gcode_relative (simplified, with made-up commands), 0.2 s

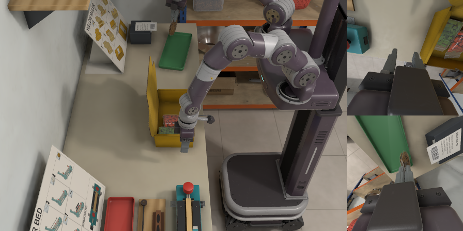R 490 -518 159, 11 -6 -99, 94 -32 13, 5. L 469 280 115, 7 0 -100, -2 -100 0, 42. Base. Camera 532 1272 1344, -2 -68 -73, -100 2 0

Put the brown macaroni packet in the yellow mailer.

T1 G91 G1 X-0.1 Y42.4 Z12.5 A-0.2 B-1.1 C1.5 S0.0
T2 G91 G1 X0.0 Y0.4 Z-0.1
